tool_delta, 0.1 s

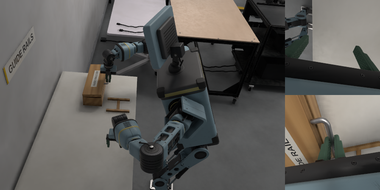R -145 1237 1646, 0 100 0, 100 0 -1, 10. L -25 1191 1002, 1 99 12, -100 1 5, 110. Base. Camera 1331, 5 63 77, 100 -8 0

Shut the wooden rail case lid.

R500501512500500501497 L500500500 B500500500
